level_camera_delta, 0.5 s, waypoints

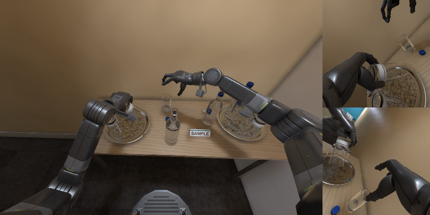R 55 412 516, -40 87 29, -80 -48 36, 90, tips 15 -7 124, 23 96 127, 6 101 125, -10 40 66, -22 39 59. L -173 450 413, -7 93 35, -25 33 -91, 53, tips 17 -10 125, 24 -78 125, 6 -79 125, -10 -43 56, -22 -42 51. Base. Head 0 47. Camera 698, 0 74 67, 100 0 0

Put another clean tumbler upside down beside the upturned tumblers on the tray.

R503523514520492462501t500500500i501504499m500500500r500500500l500501500 L478540488484493539485t505450483i497526494m499525492r500500500l501500500 B500500500 E500500
